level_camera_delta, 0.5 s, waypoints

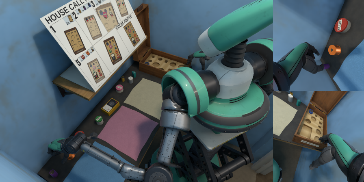R 364 798 891, 0 100 0, -71 1 70, 96, tips 15 -12 123, 21 106 124, 4 106 125, -13 107 122, -28 104 102. L -377 826 318, -35 87 -36, 70 -1 -71, 25, tips 15 -19 124, 15 -74 125, 6 -43 74, -10 -40 67, -22 -39 59. Base. Camera 912, -2 76 65, 100 3 0

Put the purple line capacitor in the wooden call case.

R500500500t500500500 L468517448500498501500t500501500i501500501m500499500r500500500l500500500 B500500500
